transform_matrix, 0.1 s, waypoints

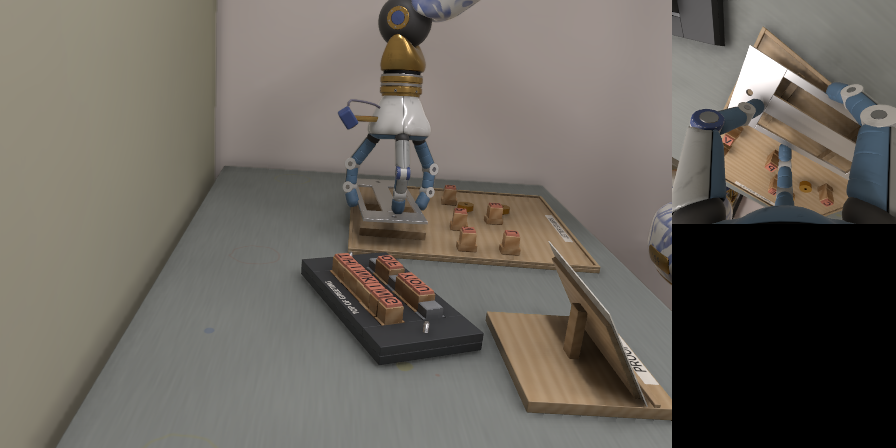R 590 -32 55, -2 19 -98, 5 -98 -19, 82, tips 0 -34 147, 56 27 146, -42 27 147. Base. Camera 697 946 347, -2 -95 -32, -100 0 6
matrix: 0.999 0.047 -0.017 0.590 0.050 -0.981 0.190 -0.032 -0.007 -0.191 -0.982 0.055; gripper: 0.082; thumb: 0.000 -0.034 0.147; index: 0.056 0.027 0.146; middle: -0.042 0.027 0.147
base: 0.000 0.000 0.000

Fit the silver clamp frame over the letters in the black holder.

matrix: 0.998 0.055 -0.010 0.590 0.056 -0.980 0.192 -0.002 0.001 -0.192 -0.981 0.075; gripper: 0.066; thumb: 0.000 -0.035 0.146; index: 0.042 0.024 0.147; middle: -0.026 0.024 0.145
